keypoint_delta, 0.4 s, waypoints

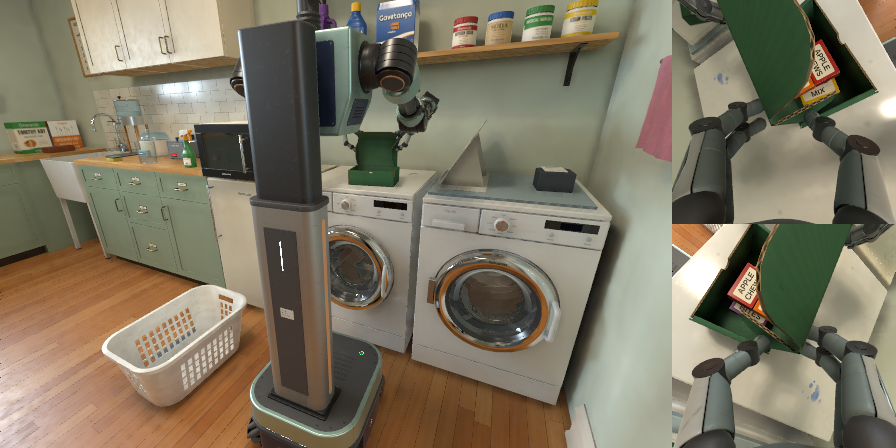R 281 179 1503, -51 82 26, -13 -37 92, 32, tips 0 -24 144, 12 25 145, -12 24 145. L 107 176 1570, 56 82 -15, -71 37 -60, 42, tips 0 31 146, 12 -29 147, -12 -28 146. Base. Camera 1195, -1 35 94, 100 3 0

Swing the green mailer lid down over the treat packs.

R483513455521507541513475548t500492502i500503502m500504502 L483515454518504550519475541t500504501i500499500m500499500 B500500500
